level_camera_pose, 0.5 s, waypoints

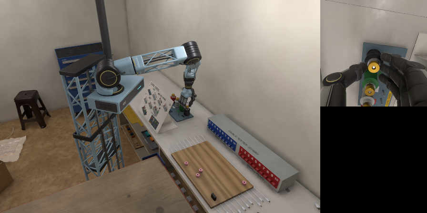R 211 1044 1667, -1 100 0, -85 0 -52, 29, tips 0 -28 176, 30 25 178, 0 25 179, -30 25 178. Base. Camera 1156, -1 53 85, 100 2 0
R553761667499600500415500448029t500500500i500500500m500500500r500500500 B500500500

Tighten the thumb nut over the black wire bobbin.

R553761667499600500441500419011t500508498i500496499m500492498r500496499
